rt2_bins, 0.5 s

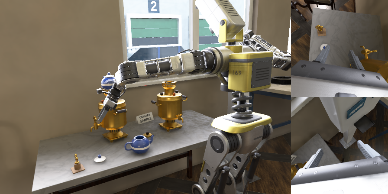R 360 -484 462, 49 -29 -83, -52 -86 -1, 110. L 428 579 219, 14 56 -82, 97 -25 0, 60. Base. Camera -643 836 565, 87 -45 -22, -47 -88 -6

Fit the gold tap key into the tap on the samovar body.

0 128 128 128 128 128 128 0 86 195 73 124 130 176 115 128 128 128
